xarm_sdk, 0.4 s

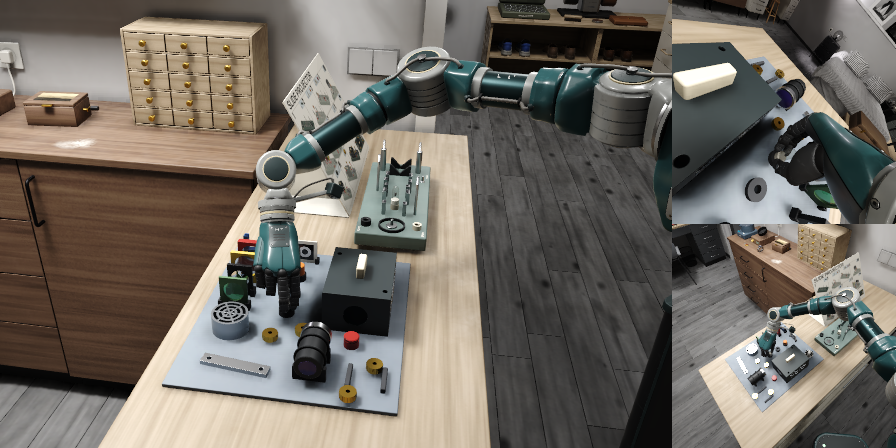R 489 -463 37, 1 0 -100, 51 86 1, 10, tips 16 34 124, 23 58 125, 6 61 125, -10 40 61, -21 40 55. Base. Camera 969 303 695, -53 -69 -49, -80 60 2
arm.set_servo_cartesian([489.2, -463.4, 36.7, 179.6, 0.4, 149.4])
arm.set_gripper_position(92)
arm.move_thumb(15.5, 34.0, 123.9)
arm.move_index(23.2, 57.5, 125.1)
arm.move_middle(5.9, 61.2, 125.2)
arm.move_ring(-10.0, 39.8, 61.3)
arm.move_little(-20.8, 39.5, 55.1)
base.move(0.0, 0.0, 0.0)

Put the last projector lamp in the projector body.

arm.set_servo_cartesian([488.6, -463.8, 59.5, 179.6, 0.4, 149.5])
arm.set_gripper_position(0)
arm.move_thumb(16.2, 41.6, 121.9)
arm.move_index(22.3, 52.6, 124.1)
arm.move_middle(5.9, 56.2, 123.2)
arm.move_ring(-10.0, 40.8, 58.3)
arm.move_little(-20.8, 39.5, 53.1)
